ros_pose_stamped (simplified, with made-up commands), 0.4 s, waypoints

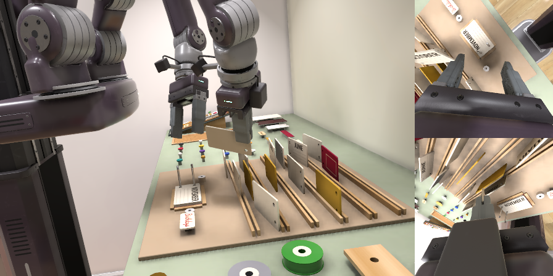R 382 -218 139, 6 40 -91, -57 -74 -36, 2. L 271 -100 139, -17 -41 -90, -63 75 -22, 70. Base. Camera 275 -832 292, 5 97 -23, 99 -9 -12
right_pose: {position: {x: 0.3820, y: -0.2177, z: 0.1388}, orientation: {x: -0.932, y: 0.300, z: 0.031, w: 0.204}}
right_gripper: {position: 0.0024}
left_pose: {position: {x: 0.2707, y: -0.1002, z: 0.1392}, orientation: {x: 0.313, y: -0.922, z: 0.170, w: 0.150}}
left_gripper: {position: 0.0702}
base: {forward: 0.0000, left: 0.0000, turn_left: 0.000}

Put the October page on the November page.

right_pose: {position: {x: 0.3526, y: -0.1470, z: 0.1407}, orientation: {x: -0.942, y: 0.125, z: 0.012, w: 0.312}}
right_gripper: {position: 0.0004}
left_pose: {position: {x: 0.2810, y: -0.0678, z: 0.1540}, orientation: {x: 0.130, y: -0.940, z: 0.297, w: 0.102}}
base: {forward: -0.0001, left: 0.0001, turn_left: 0.000}
